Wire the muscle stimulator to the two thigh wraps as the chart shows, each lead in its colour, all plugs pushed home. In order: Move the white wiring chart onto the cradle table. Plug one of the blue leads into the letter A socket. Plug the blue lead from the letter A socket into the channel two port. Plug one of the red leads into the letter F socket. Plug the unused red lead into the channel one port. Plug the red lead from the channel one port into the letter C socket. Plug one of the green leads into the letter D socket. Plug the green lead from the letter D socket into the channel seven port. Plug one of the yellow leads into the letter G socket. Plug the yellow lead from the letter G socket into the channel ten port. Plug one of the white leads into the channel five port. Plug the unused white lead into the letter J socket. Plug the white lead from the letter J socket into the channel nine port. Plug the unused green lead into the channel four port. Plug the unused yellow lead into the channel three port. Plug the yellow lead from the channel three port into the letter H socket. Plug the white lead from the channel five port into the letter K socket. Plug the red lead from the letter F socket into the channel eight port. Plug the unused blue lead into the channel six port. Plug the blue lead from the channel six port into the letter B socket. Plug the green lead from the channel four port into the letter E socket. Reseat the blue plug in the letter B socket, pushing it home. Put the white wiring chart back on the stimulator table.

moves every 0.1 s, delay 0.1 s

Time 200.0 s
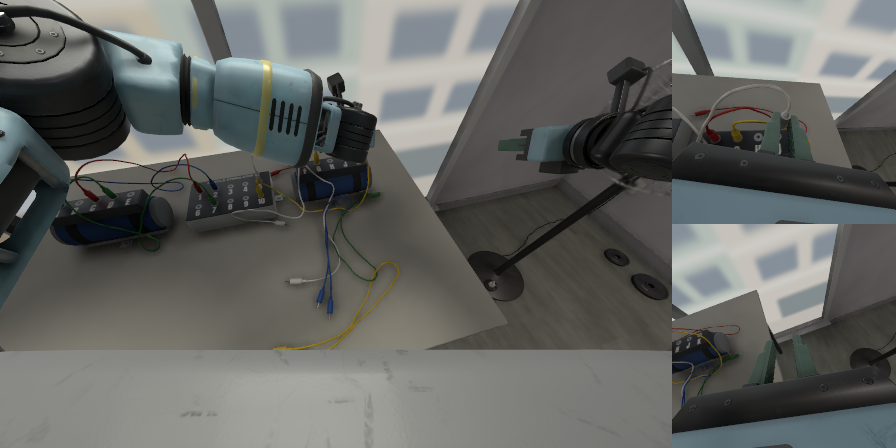C554 R584574346493559580600500509024e640536245 L502587375499552586600500501012e438526299 E500554

L501519500
L500509500
hold
hold
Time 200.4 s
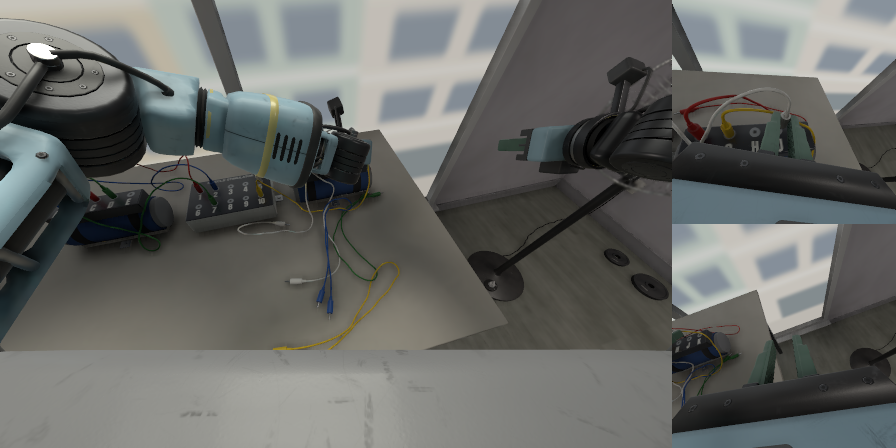C554 R584574346493559580600500509024e640536245 L503594375502550586600500498012e438532301 E500554

hold
hold
hold
hold
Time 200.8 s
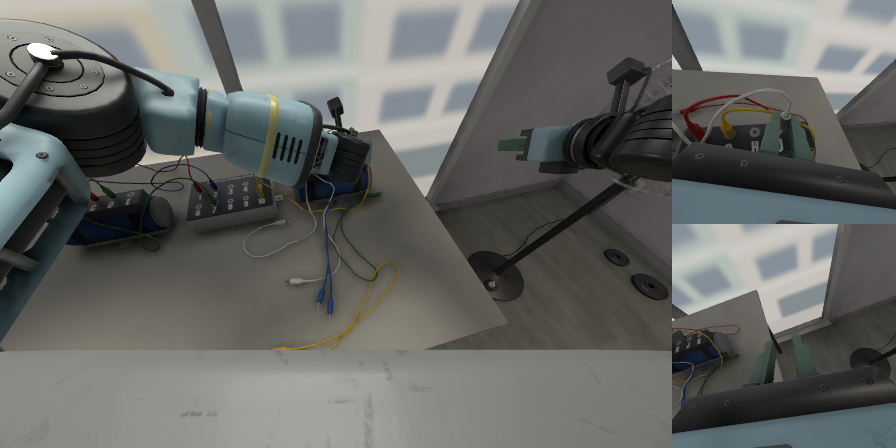C554 R584574346493559580600500509024e640536245 L503594375502551586600500498012e438532300 E500554

hold
hold
L499502500501500500500
L498503500
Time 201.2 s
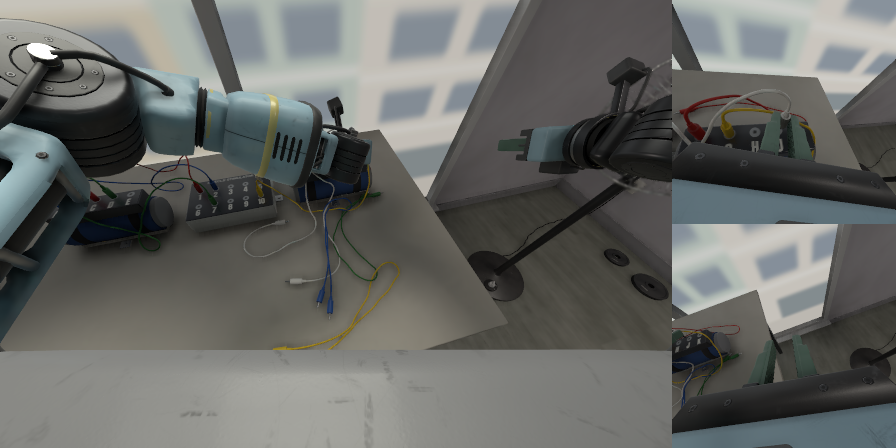C554 R584574346493559580600500509024e640536245 L503594375502550586600500498012e438532300 E500554

L498504500501500500500
L498503500
L499504501
L500504501
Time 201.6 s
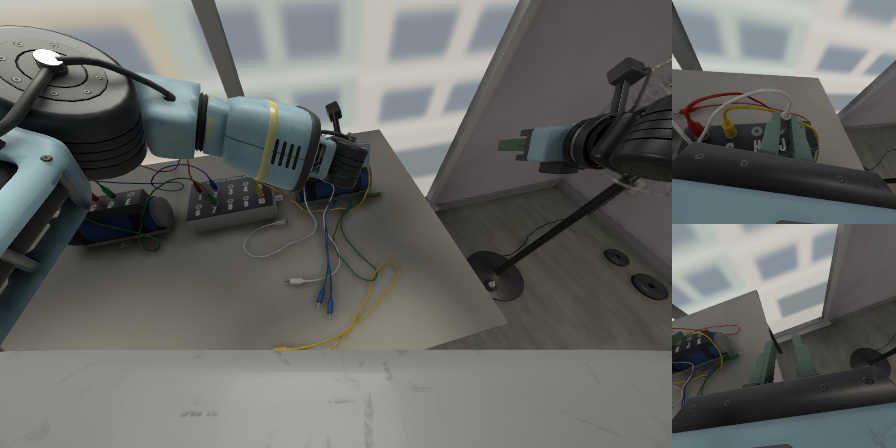C554 R584574346493559580600500509024e640536245 L502596375502549587600500498012e438533301 E500554

L500505501
L500505501
L500505500
L500505500
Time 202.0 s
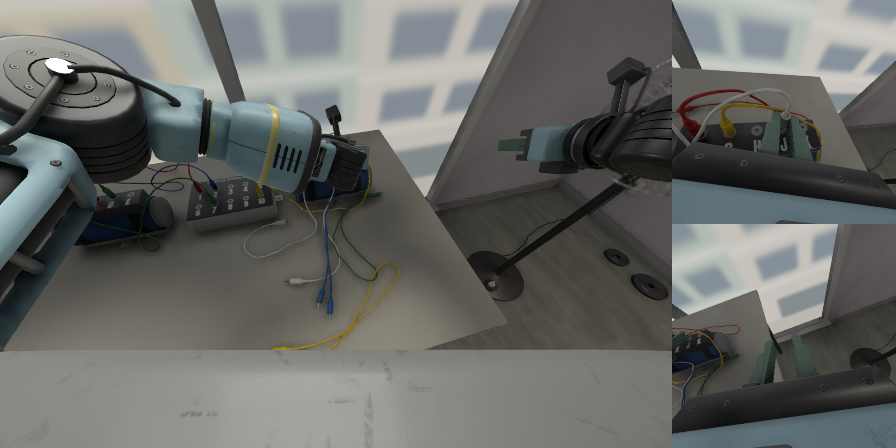C554 R584574346493559580600500509024e640536245 L502598376502549587600500498012e438535301 E500554

L500507500
L500510500
L500512500
L500514500
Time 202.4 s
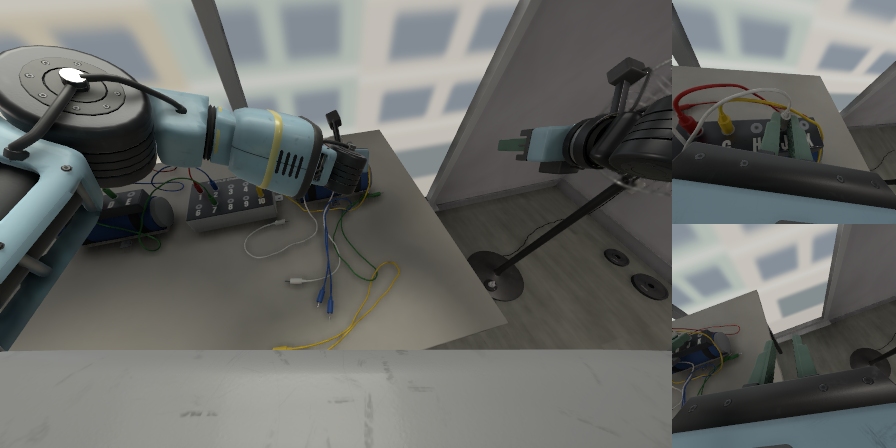C554 R584574346493559580600500509024e640536246 L502600376502548588600500498012e439536301 E500554

L500516500
L500517500
L500518500
hold
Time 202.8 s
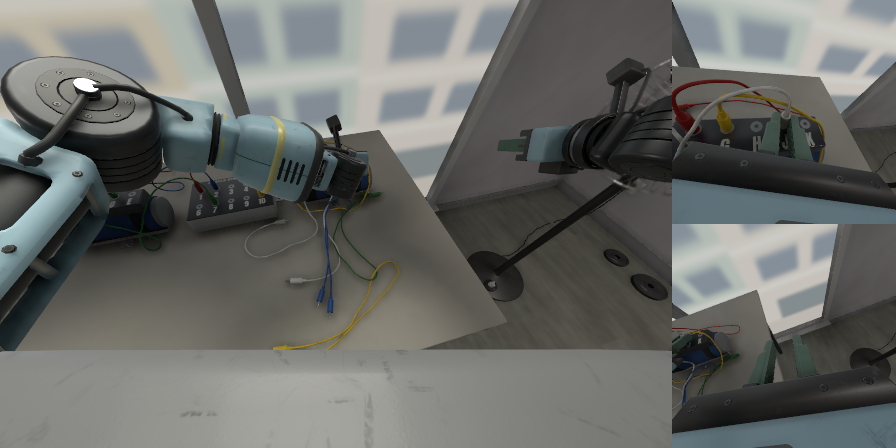C554 R585574347493559581600500509024e640536246 L502601377502546589600499498012e439538302 E500554

hold
hold
hold
L500508499496500501500e502496499
L500500499497500501500
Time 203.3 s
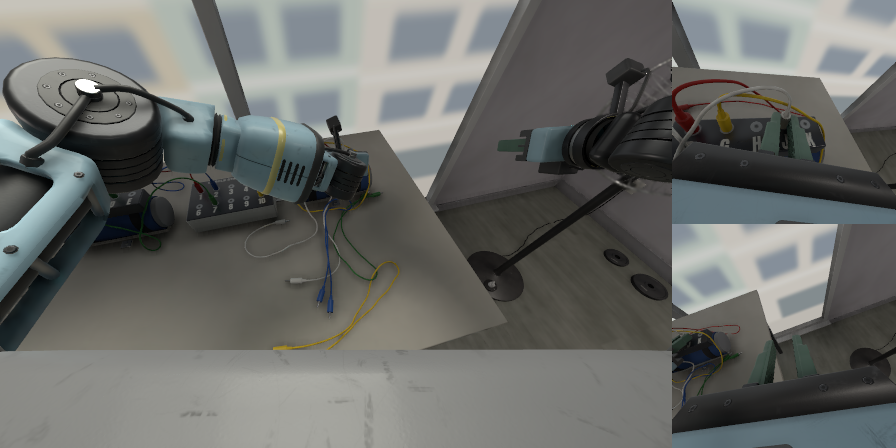C554 R585574346493559580600500509024e640536246 L502601377502546589600500498012e439539302 E500554

L500498499
hold
hold
hold
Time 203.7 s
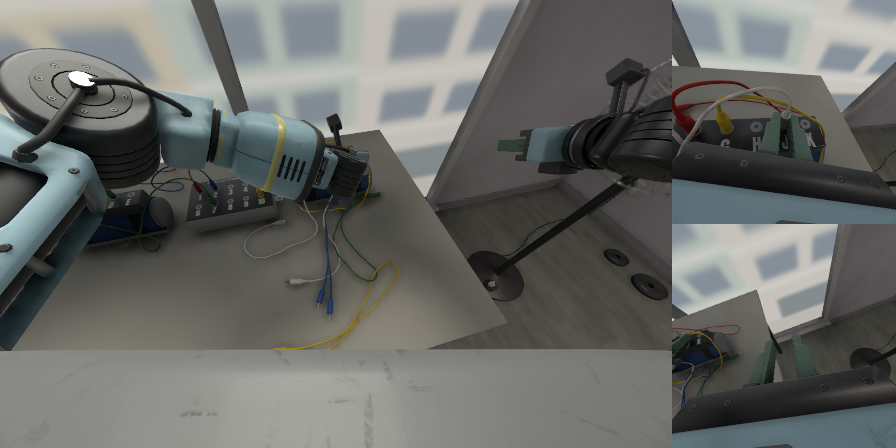C554 R584574346493559580600500509024e640536245 L502601376501548588600500498012e440537301 E500554

hold
L500498499500500500510
hold
hold
hold
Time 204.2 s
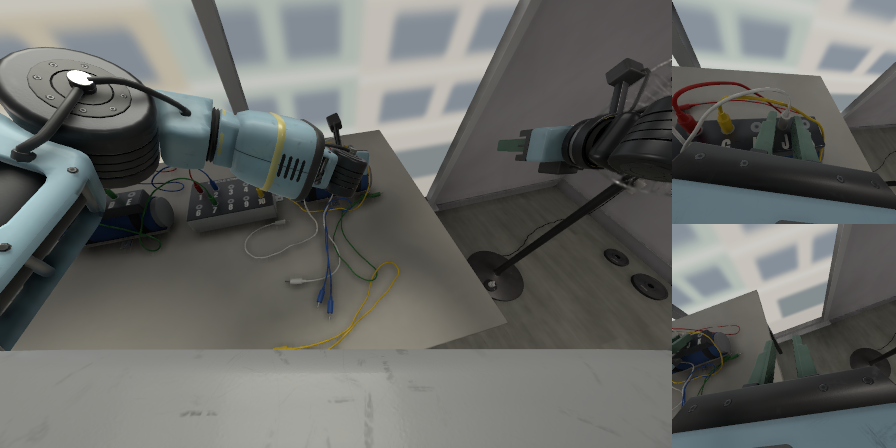C554 R584574346493559580600500509024e640536246 L502601376501548588600500498022e440537301 E500554

L500498496
L499495487
L497485476499500500496
L493470467498499500500
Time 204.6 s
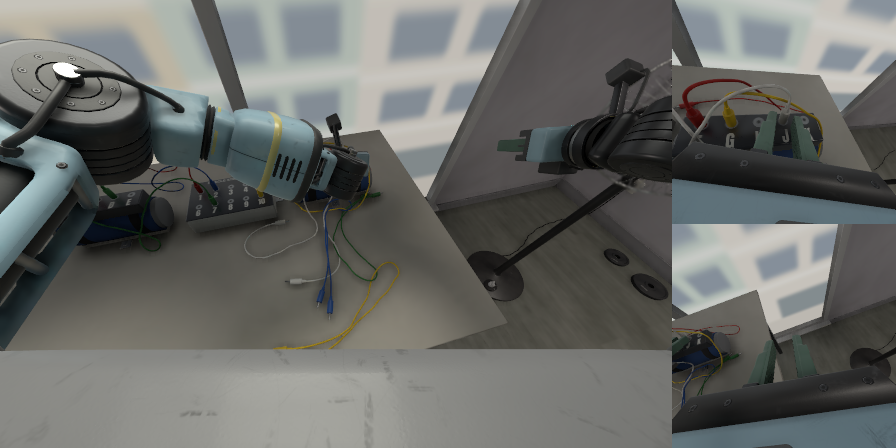C554 R584574346493559580600500509024e640536245 L502599372502548588600500498021e438535301 E500554

L484459466494498500500
L474455472488497500500
L462461475483495500500e460460482
L450475473481495500500e453469479
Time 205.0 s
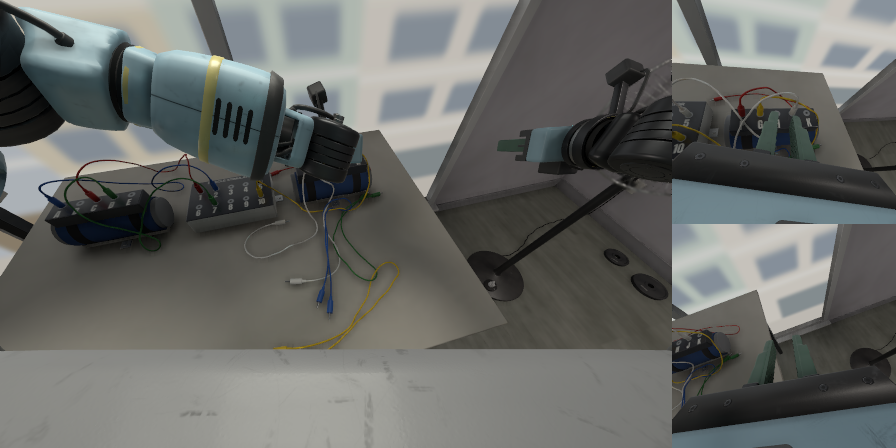C554 R584574346493559580600500509024e640536246 L493581358499559581600500502018e427521297 E500554

L443488471479495499500
L440497469478494499500
L440502468477494498500
L441506468476494498500e451503475
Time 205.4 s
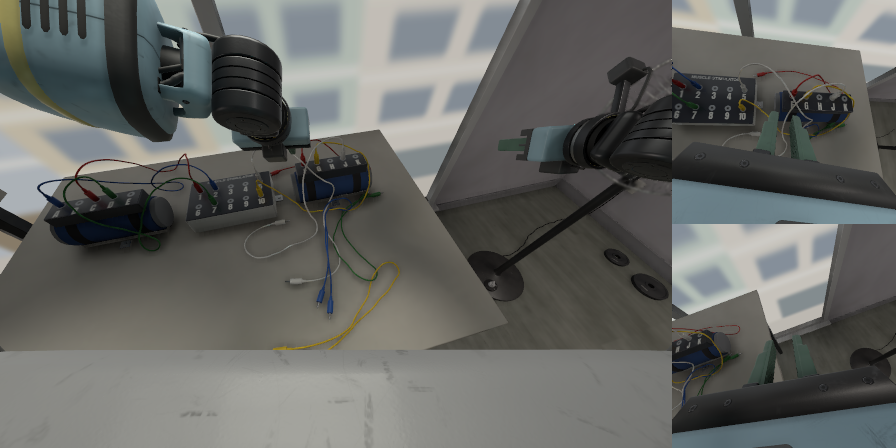C554 R584574346493559580600500509024e640536245 L469576345494581559600500510018e406512288 E500554

L443514469476494497500e456508476
L447525470477494497500
L457540475478494497500
L469553481480494496500
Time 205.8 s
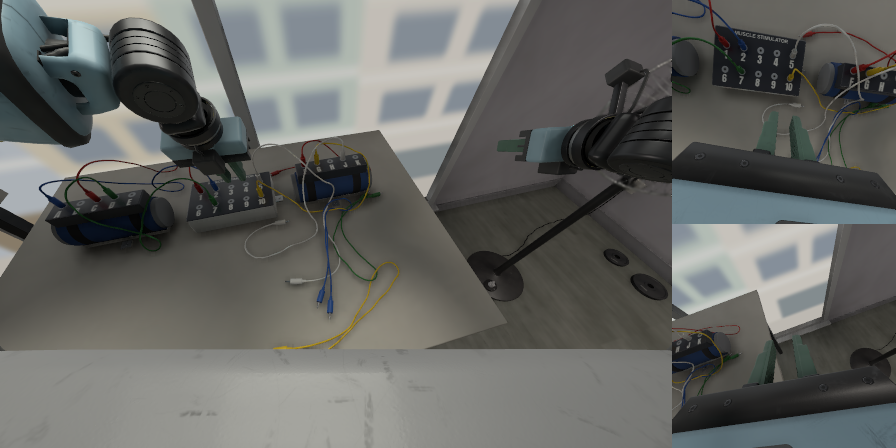C554 R584574347493559580600500509024e640536246 L446585332495596528598500518018e386516278 E500554

L482557487483495496500e493526504
L490553492486496497500
L495542495490498498500
L498527497495499499500
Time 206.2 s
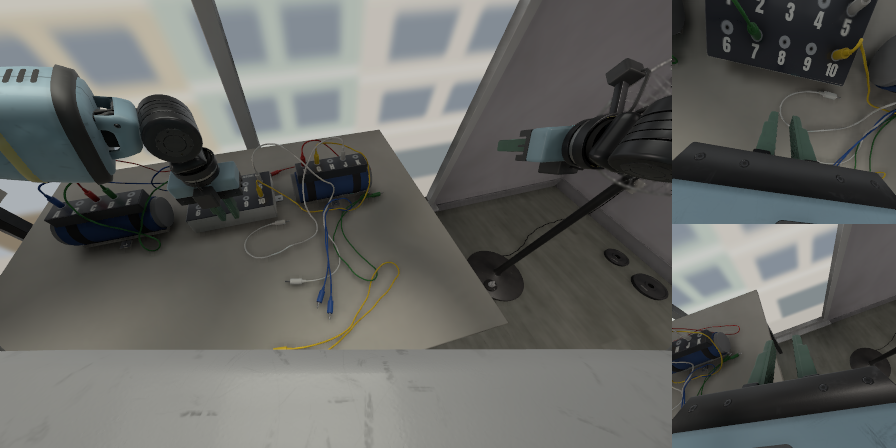C554 R584574346493559580600500509024e640536245 L438608326499600503597500525018e381528278 E500554

L499514499498499500500
L499505500
hold
L500500500
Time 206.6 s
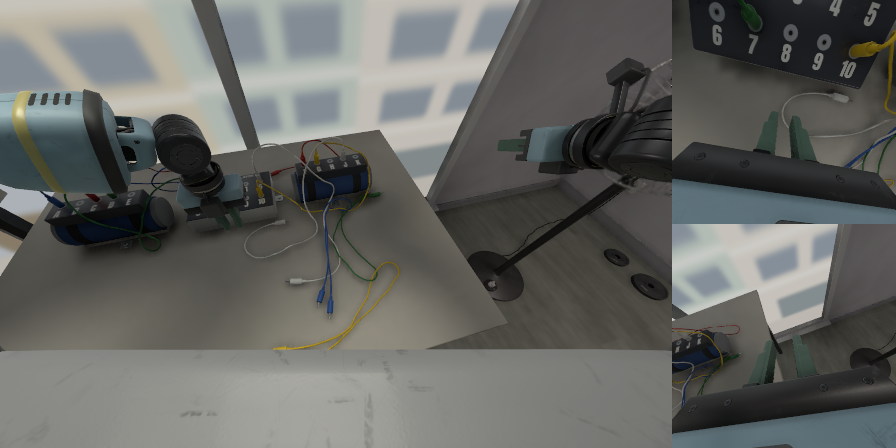C554 R584574346493559580600500509024e640536245 L438614326500600500597500526018e382532280 E500554

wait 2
L501505499500501500500
L502511498
L502519496500502500500
L502525495500503499500
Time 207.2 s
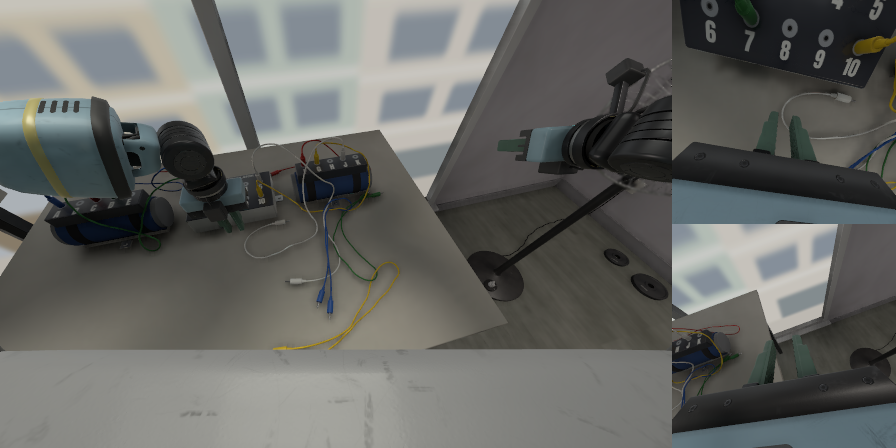C554 R584574346493559580600500509024e640536246 L438617325500600500597500525018e382534281 E500554

L502527495500503499500e504511505
L502525496500503500500e506508506
L502521498
L501517499
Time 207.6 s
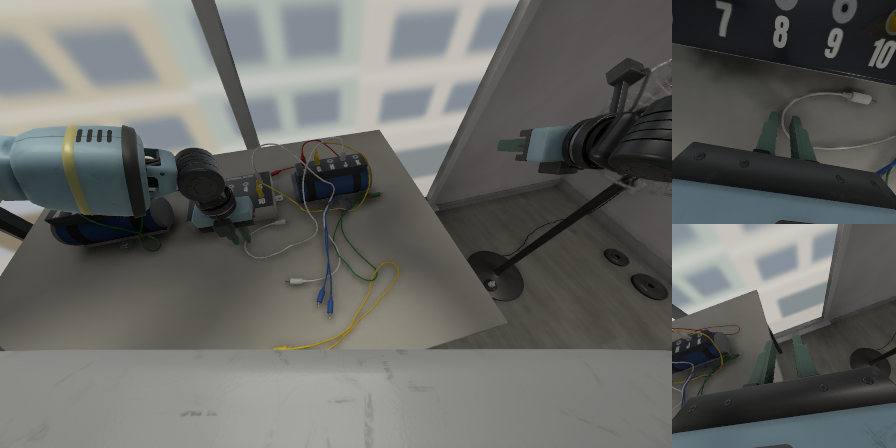C554 R584574346493559580600500509024e640536246 L439628323500600500598500520018e383538283 E500554

L500511500
L499507500
hold
L499504501500500500482
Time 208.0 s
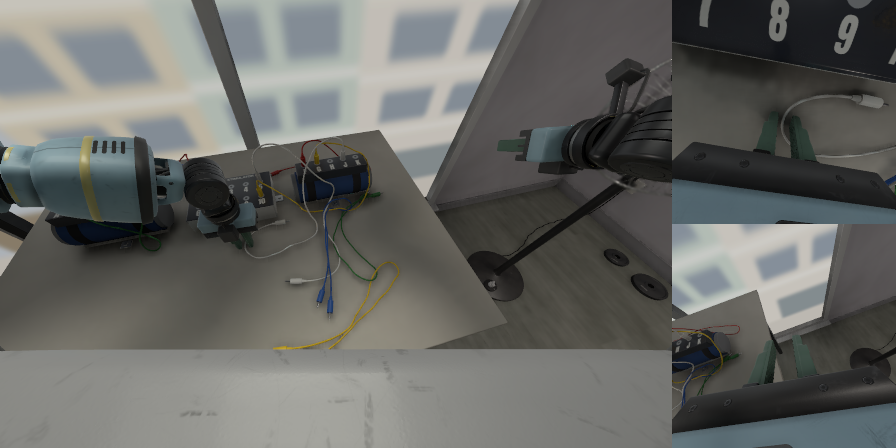C554 R584574347493559580600500509024e640536246 L439632323500600500598500520018e384541284 E500554

hold
hold
hold
hold
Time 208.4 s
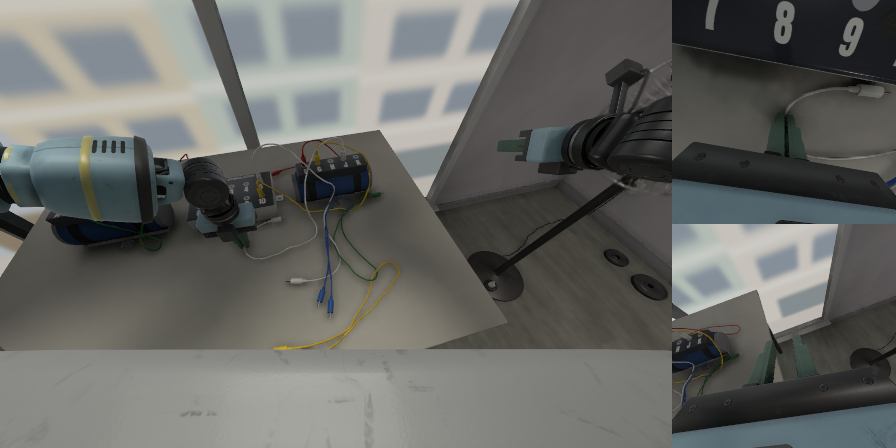C554 R585574347493559580600500509024e640536246 L439632323500600500598500520002e384541284 E500554

hold
hold
L502497500
L500491498500500500500
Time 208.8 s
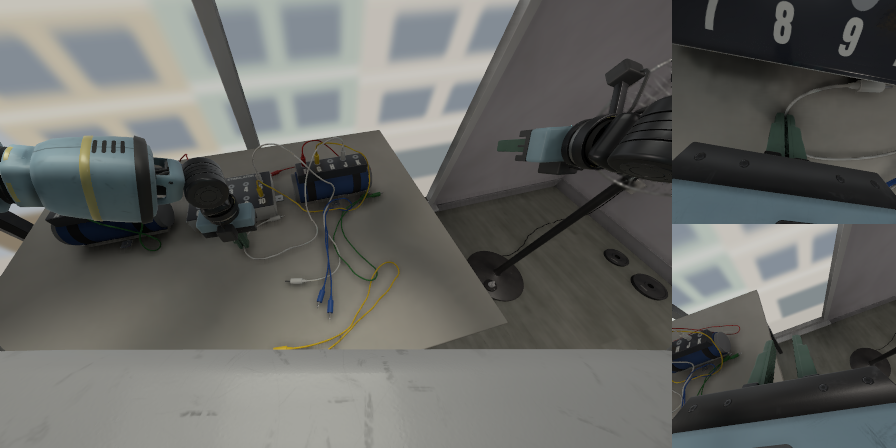C554 R585574346493559580600500509024e640536246 L439632323500600500598500520002e384541284 E500554

L494487491
L490488482
L487493477
L486497474
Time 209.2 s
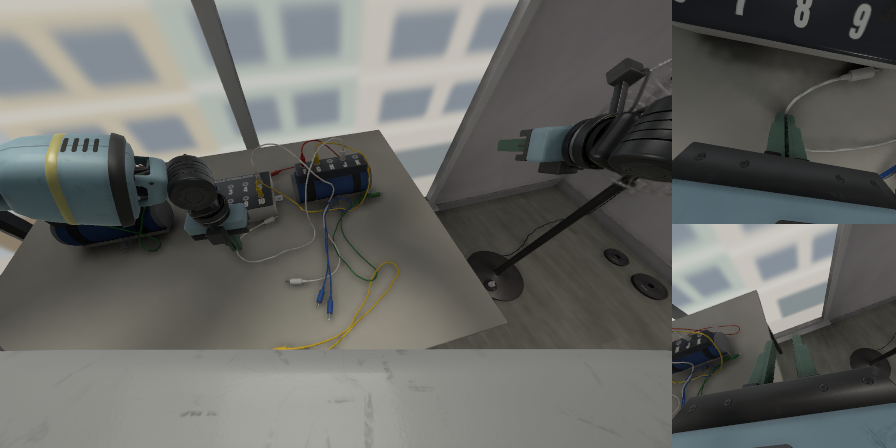C554 R584574346493559580600500509024e640536246 L436627318500600500598500520002e380539280 E500554

L485500473e477507477
L486501475500500499500
L488504479
L491506484
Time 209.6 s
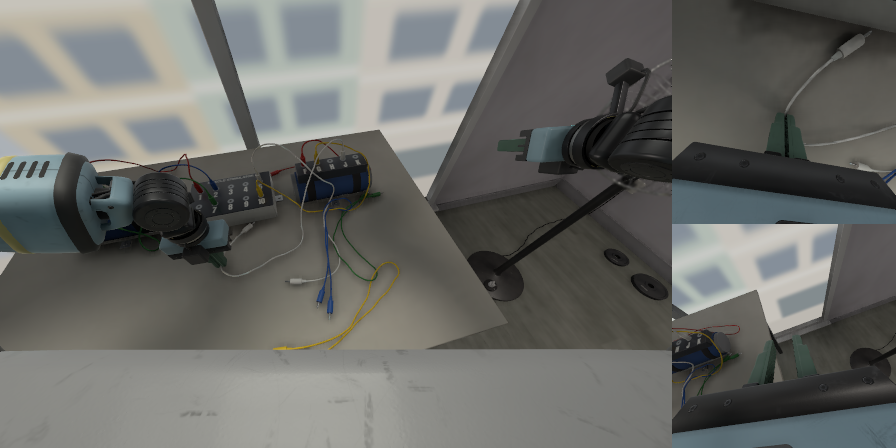C554 R585574346493559580600500509024e640536245 L430627306501600500598499520002e371540270 E500554

L495507490
L498506496499500500523
hold
L500501500
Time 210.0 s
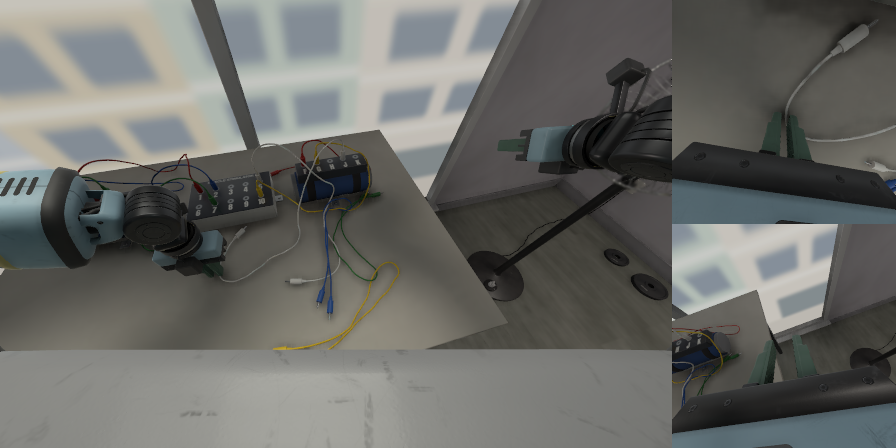C554 R584574346493559580600500509024e640536245 L428630303501600499598500520017e368542267 E500554

hold
L500499500
L500491500
L500481500
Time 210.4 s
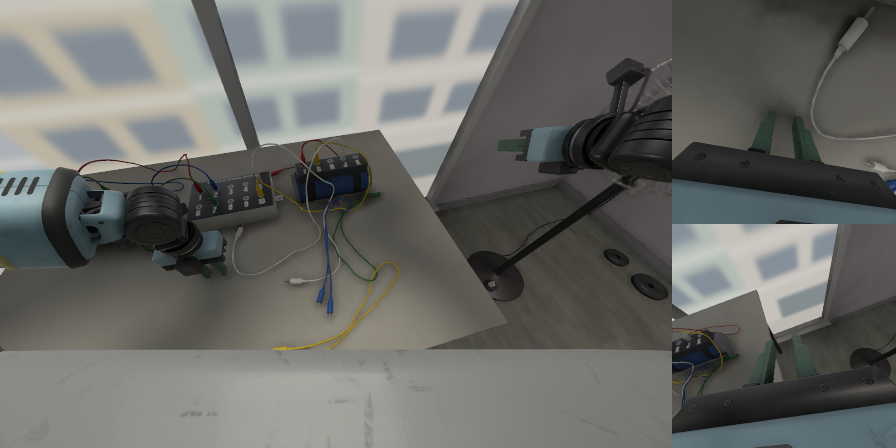C554 R584574346493559580600500509024e640536245 L428629303501600499598500520025e368542267 E500554

L500466500
L500455500e495482490
L500454500e497481490
L500460500e499485493
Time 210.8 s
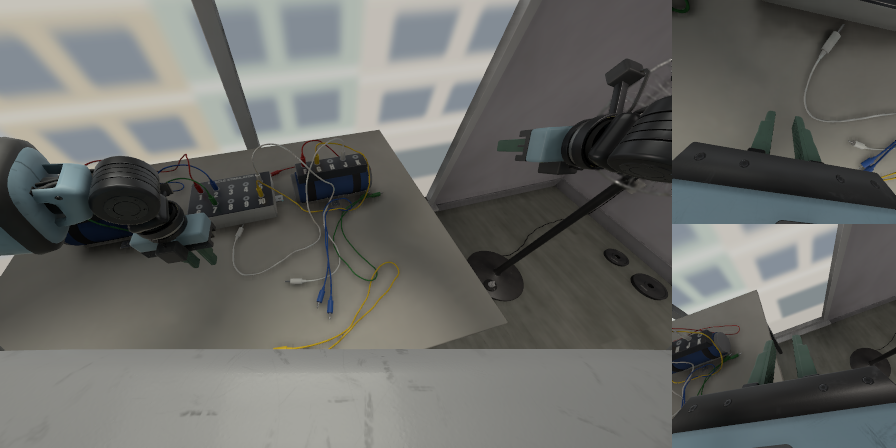C554 R584574347493559580600500509024e640536246 L428614303501600500598499520025e366537263 E500554

L500473499e499491495
L500483500
L499492500
hold
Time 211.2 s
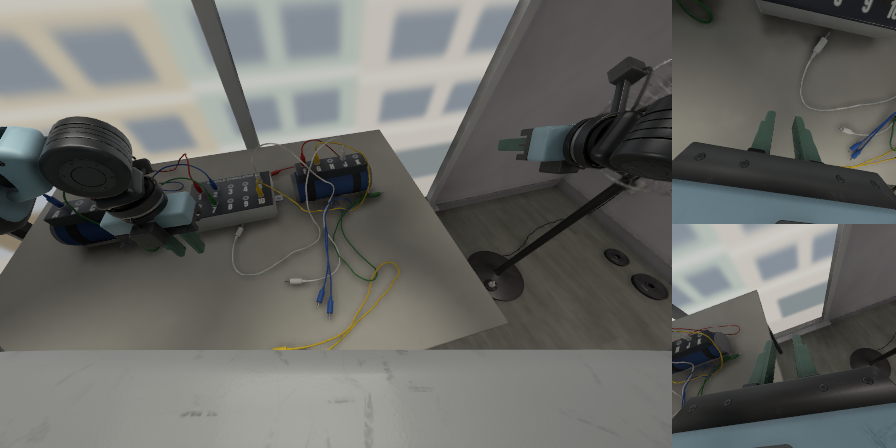C554 R584574346493559580600500509024e640536245 L428602303501600499598499520025e365532260 E500554

hold
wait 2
L501496501500495500500
L501490503500488500500
L501484505499479500500
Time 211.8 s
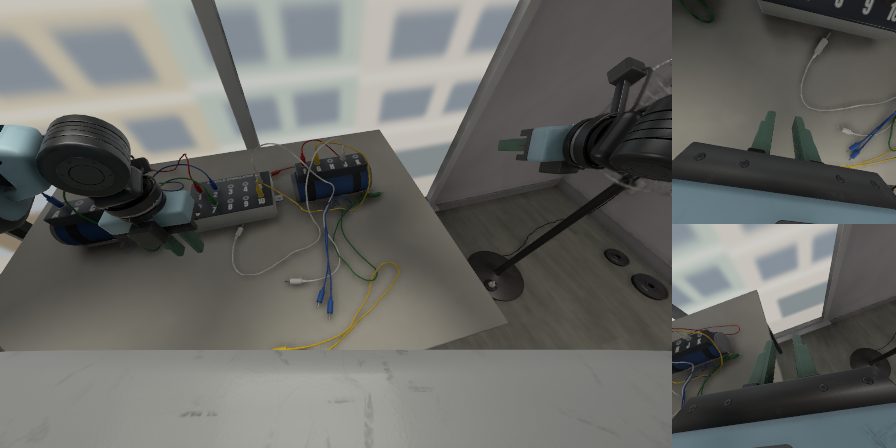C554 R584574346493559580600500509024e640536245 L428601303501600499597499523025e365532260 E500554

L501481507498471499500
L502483511498467498500e504491503
L503487514498466498500e507489506
L504491516498465498500
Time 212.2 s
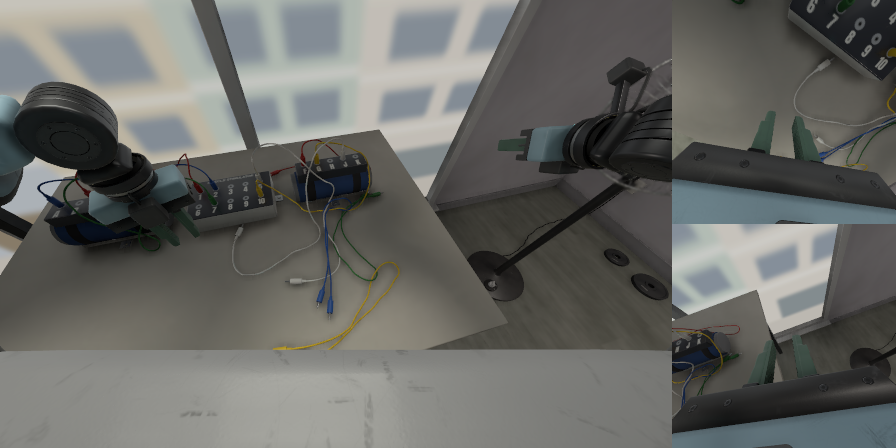C554 R584574346493559580600500509024e640536246 L428594306503600498581499559025e366529261 E500554

L503495517498464498500
L503498517498464498500
L503500517499465497500e505497506
L504503516500465497500e503498504
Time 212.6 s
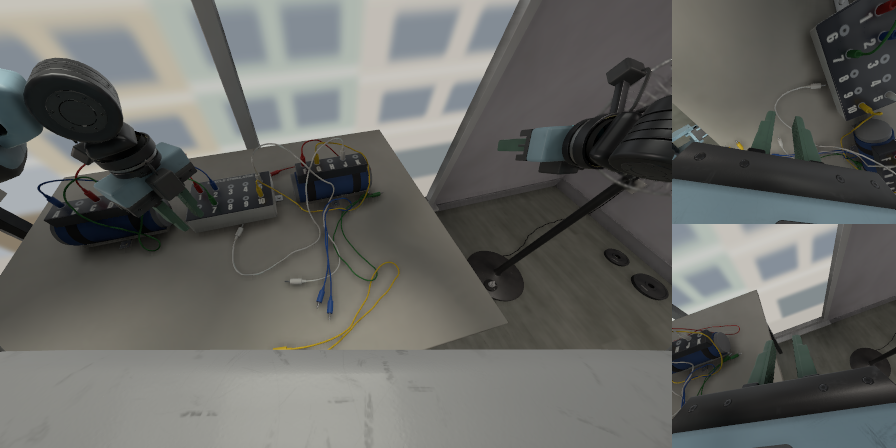C554 R584574346493559580600500509024e640536245 L430592313507600497538500592025e369527264 E500554

L503506515500465497500e503500504
L502510513500465497500e502501503
L502511512501465497500e502502503
L502513510501465497500e501501502
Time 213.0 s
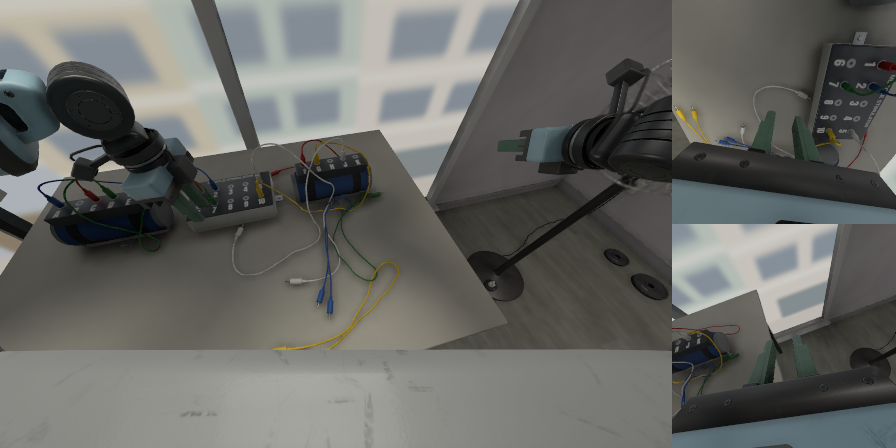C554 R584574346493559580600500509024e640536245 L431594320511599502486500599025e370527266 E500554

L501516508501465497500
L501517506502465498500
L500518504502464498500
L500519504502465497500
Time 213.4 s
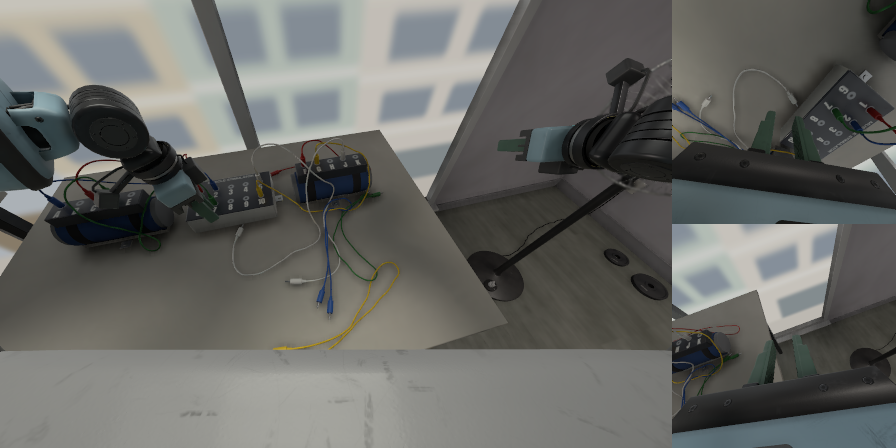C554 R584574346493559580600500509024e640536245 L432601324511599510437499578025e371528267 E500554

L499520503502465497500
L499520502502469499500
L499519502502474499500
L499514502501481499500
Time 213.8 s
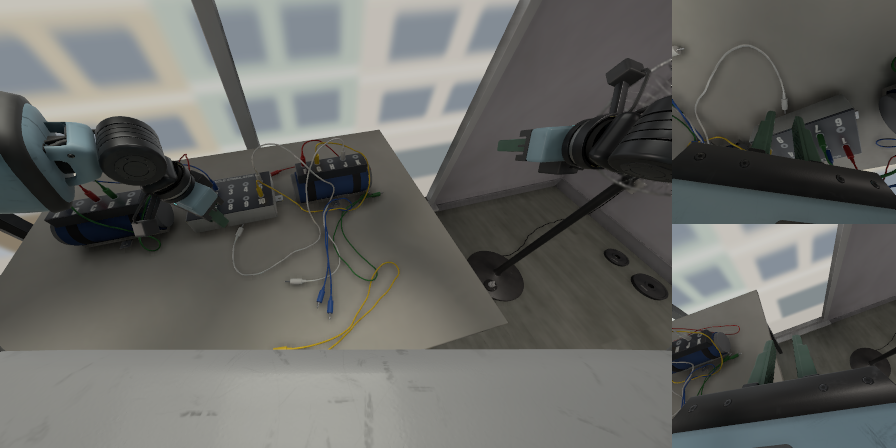C554 R585574346493559580600500509024e640536245 L432610325506598518407499537025e371531269 E500554

L500509501501488499500
L500504500
L500501499500499500500
L500500500
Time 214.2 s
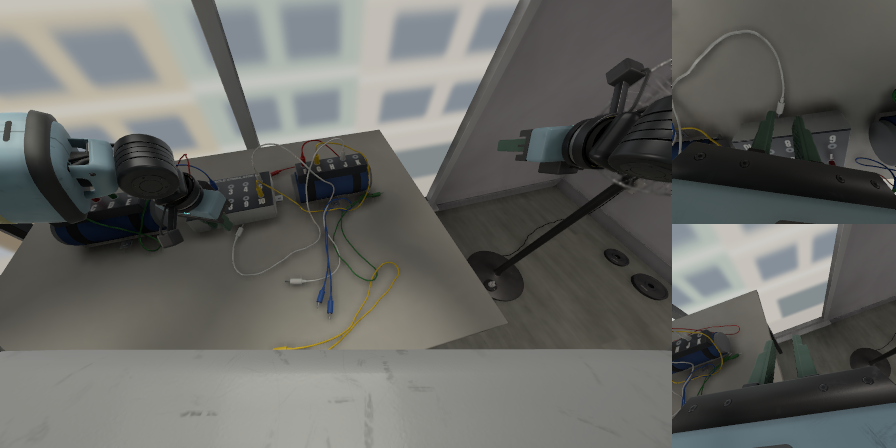C554 R584574346493559580600500509024e640536245 L431614325503598521402500518025e372533270 E500554

hold
hold
hold
L501505501502500500500
L502511503506499499500
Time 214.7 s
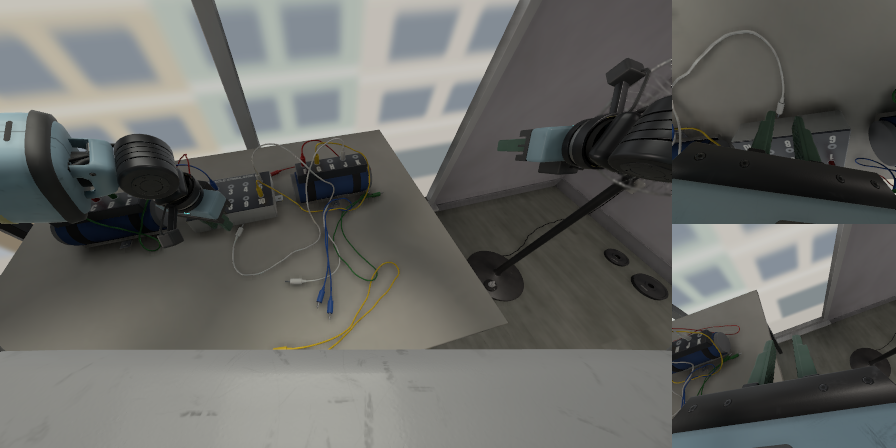C554 R584574346493559580600500509024e640536245 L431614326503598521402500518025e372533270 E500554

L502517506512499498500
L503522509516499497500
L504524509517499496500
L503522508515499497500
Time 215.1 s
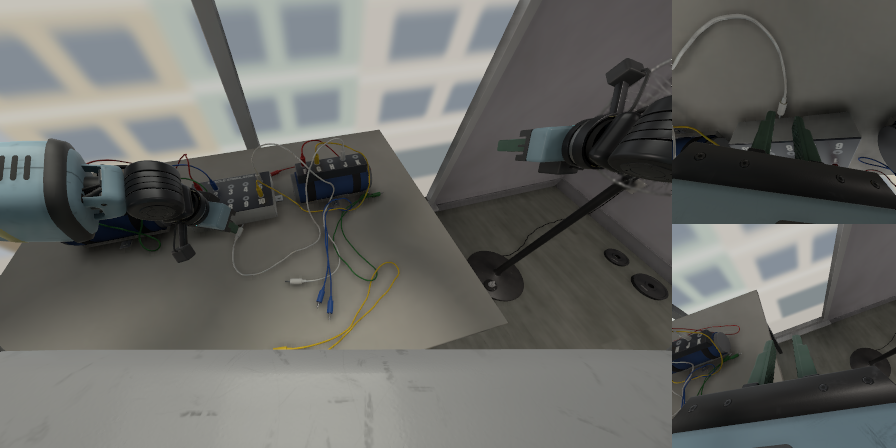C554 R584574346493559580600500509024e640536246 L432621328505593536401499517025e371538270 E500554

L502519507509500498500
L502515505
L501511503
L500507502
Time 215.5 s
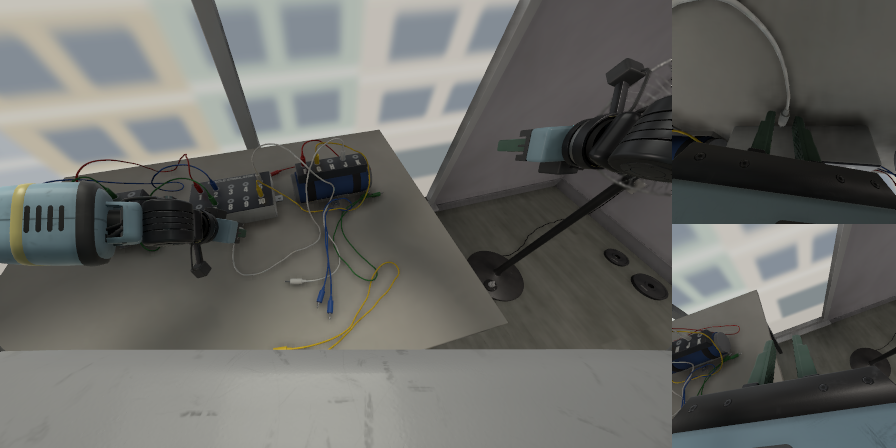C554 R585574346493559580600500509024e640536245 L433630331508587549401500516025e370546270 E500554

hold
hold
L500504501500500500475
hold
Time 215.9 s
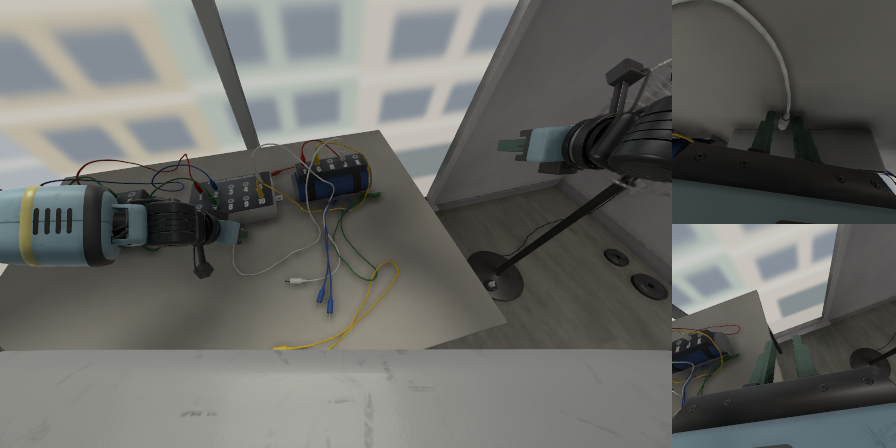C554 R584574346493559580600500509024e640536246 L433631332508587549401500516025e370547271 E500554

hold
hold
hold
hold
hold
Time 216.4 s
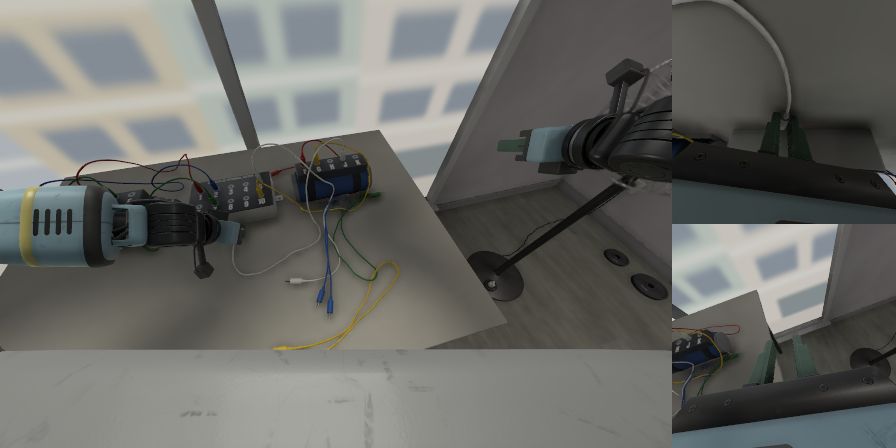C554 R584574346493559580600500509024e640536246 L433631332508586550401500516011e370547271 E500554

hold
L499496500497500500500
L499486498493500501500
L498470496488499502500e500482499
L498459492483500503500e502477500
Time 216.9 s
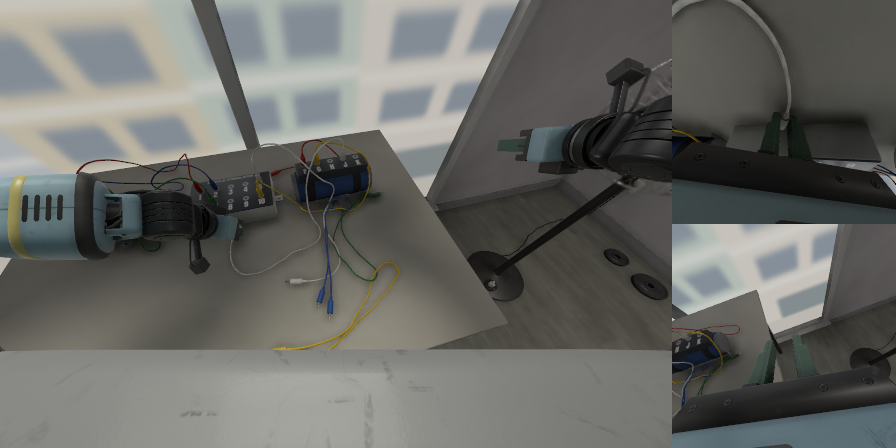C554 R584574346493559580600500509024e640536245 L433627331507590543401500516011e371544270 E500554

L499453492481504504500
L500450493480510505500
L500452494482517505500
L501457496484523506500
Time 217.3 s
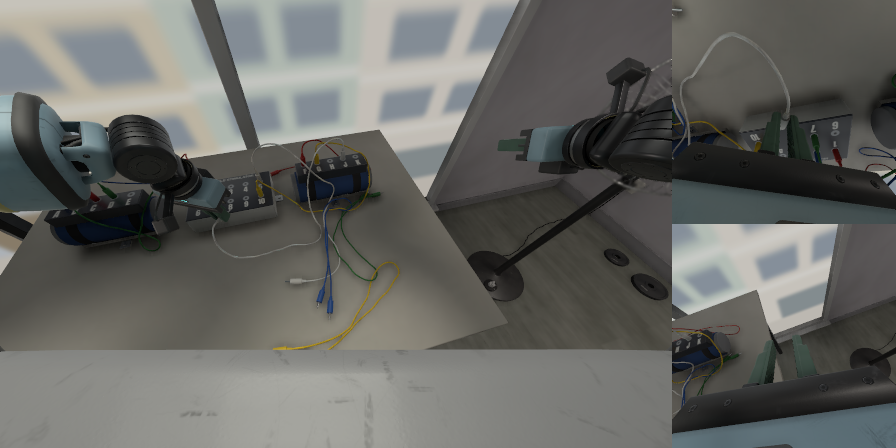C554 R584574346493559580600500509024e640536245 L433606328504599517403500525011e372534271 E500554

L500463499485527507500
L500467501486529508500e522481516
L500470502487530510500
L499472504488530511500
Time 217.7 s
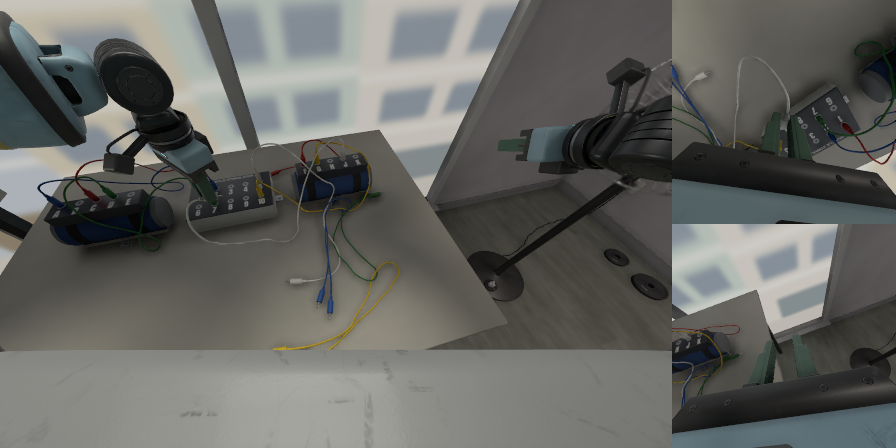C554 R585574346493559580600500509024e640536245 L433590327496600494422500562011e379526276 E500554

L499475507490531512500e530482517
L500478511492531513500e531481515
L501482514494531515500e532485515
L502487516495531515500e530491514
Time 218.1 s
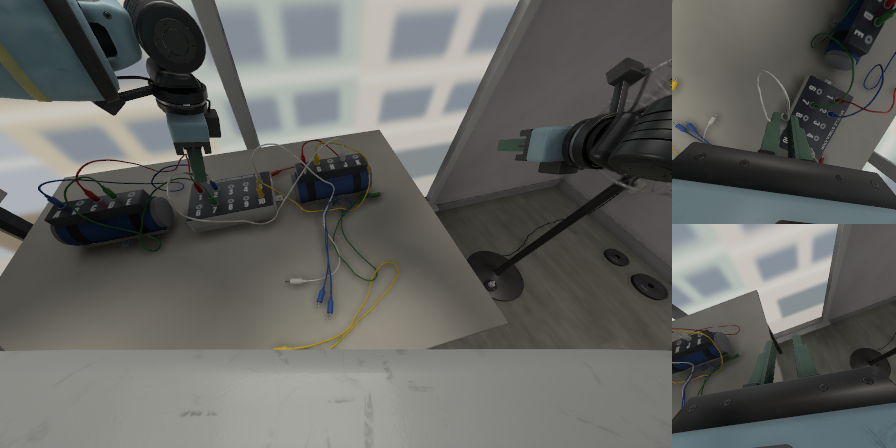C554 R584574346493559580600500509024e640536246 L433579331473595487458500591011e392518283 E500554

L503493519497532515500e527494512
L503499521499532516500e524496510
L503505521501531516500e520497508
L503510519502531515500e514500506
